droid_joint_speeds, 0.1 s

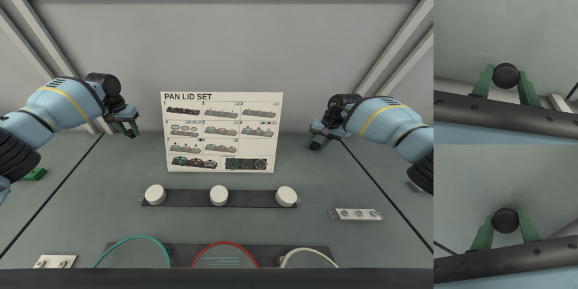R joints 104 40 -88 46 -93 82 -144, 631 -446 23, 0 0 -100, 51 86 0, 40. L joints 107 34 -81 49 82 -91 13, 651 369 83, 0 0 -100, 1 100 0, 40. Torso joints 434. Base. Head 0 46. Camera 180 0 495, 70 0 -72, 0 -100 0

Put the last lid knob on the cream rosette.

[0.14, 0.06, 0.02, 0.11, 0.00, 0.16, 0.05, 0.73, 0.00, 0.00, 0.00, 0.00, 0.00, 0.00, 0.00, 0.73, 0.000, 0.000, 0.000, 0.00, 0.00, 0.00]
